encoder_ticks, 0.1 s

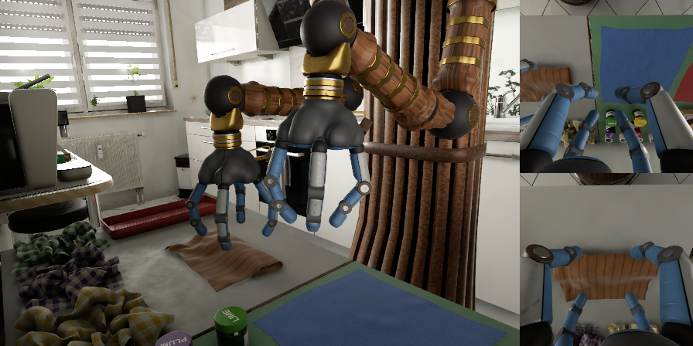R joints -67 29 63 85 -25 -97 -41, 628 6 817, 0 0 -100, 71 70 -1, 122, tips 0 -71 179, 71 0 179, 0 71 179, -71 0 179. L joints 1 9 -2 110 0 -110 -45, 625 246 908, 14 0 -99, -70 71 -10, 50, tips 0 35 179, 34 0 179, 0 -35 179, -35 0 179. Torso joints 493. Base. Camera 1007 630 1100, -58 -79 -22, -80 60 -5
1287,2373,2762,3011,1760,940,1584,122,0,-71,179,71,0,179,0,71,179,-71,0,179,2061,2148,2031,3295,2047,798,1535,50,0,35,179,34,0,179,0,-35,179,-35,0,179,493,0,0,2048

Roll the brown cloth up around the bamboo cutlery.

1288,2367,2764,2989,1766,965,1590,123,0,-71,179,71,0,179,0,71,179,-71,0,179,2061,2148,2031,3295,2047,798,1535,50,0,35,179,35,0,179,0,-35,179,-35,0,179,493,0,0,2048
